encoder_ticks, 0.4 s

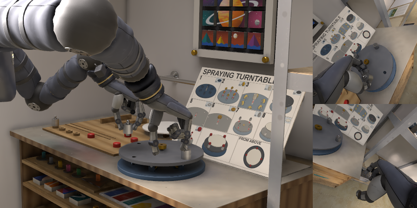R joints 98 70 -117 132 -138 56 -110, 452 -239 152, 0 0 -100, 99 17 0, 36, tips 15 12 124, 15 81 125, 6 44 74, -10 40 66, -21 39 59. L joints 31 28 -48 128 16 -99 50, 449 87 131, 0 0 -100, -99 14 0, 21, tips 15 -28 124, 24 -65 125, 7 -64 125, -10 -43 56, -22 -41 51. Torso joints 709. Base. Camera 46 -1277 461, 33 93 -18, 94 -34 1
3163,2839,714,3552,481,2682,799,36,15,12,124,15,81,125,6,44,74,-10,40,66,-21,39,59,2398,2362,1505,3509,2235,920,2612,21,15,-28,124,24,-65,125,7,-64,125,-10,-43,56,-22,-41,51,709,0,0,2048

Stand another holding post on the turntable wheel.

3164,2839,714,3553,482,2683,799,36,14,12,124,15,82,125,6,44,74,-10,40,66,-21,39,60,2395,2298,1431,3427,2168,968,2627,7,16,-40,121,23,-59,124,6,-59,124,-11,-43,56,-21,-41,51,709,0,0,2048
